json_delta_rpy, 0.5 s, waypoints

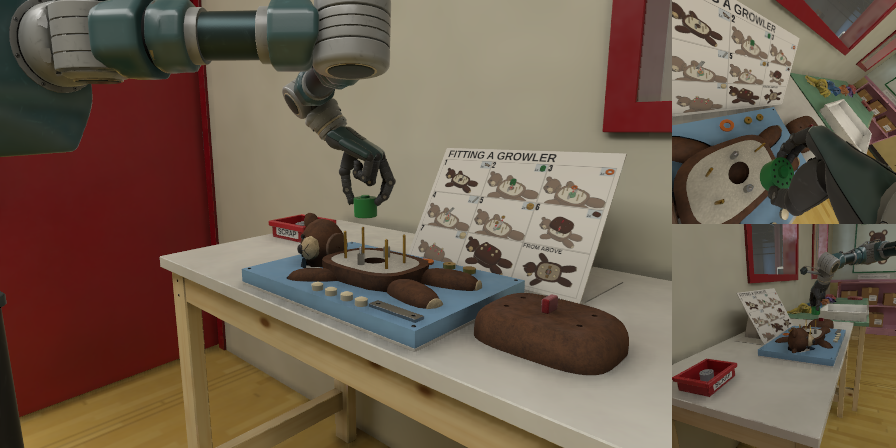R 463 -357 161, 0 0 -100, 27 -96 0, 37, tips 15 20 124, 24 71 125, 6 72 125, -10 42 56, -22 42 51. Base. Camera -385 -809 308, 84 51 -20, 52 -86 -2

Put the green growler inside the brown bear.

{"arm": {"position": {"x": 3.8, "y": 0.8, "z": -1.5}, "rotation": {"roll": -0.2, "pitch": 0.6, "yaw": 0.0}, "grip": 0.23, "thumb": {"thumb_x": 1.0, "thumb_y": 14.2, "thumb_z": -2.5}, "index": {"index_x": -1.1, "index_y": -8.6, "index_z": -1.9}, "middle": {"middle_x": -0.1, "middle_y": -6.7, "middle_z": -1.9}, "ring": {"ring_x": -0.2, "ring_y": 0.2, "ring_z": -0.2}, "little": {"little_x": 0.4, "little_y": 0.0, "little_z": -0.1}}, "base": {"forward": 2.5, "left": 1.1, "turn_left": 0.2}}
